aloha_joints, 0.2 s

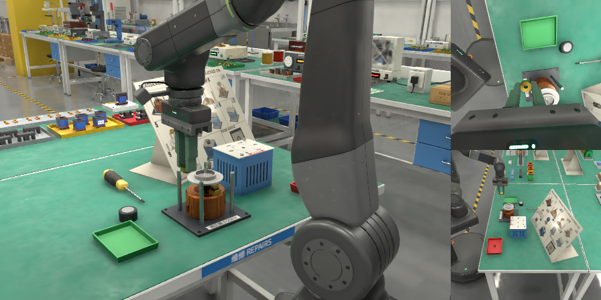R joints 23 14 99 0 67 -76, 369 -203 167, 0 1 -100, 79 -61 0, 22. Torso joints 347. Base. Camera 86 553 469, 25 -91 -32, -96 -26 1
[0.408, 0.238, 1.733, 0.008, 1.173, -1.326, 0.20, 0.347, 0.000, 0.000, 0.000]

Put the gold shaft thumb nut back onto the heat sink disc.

[0.487, 0.268, 1.684, 0.000, 1.187, -1.853, 0.00, 0.347, 0.000, 0.000, 0.000]
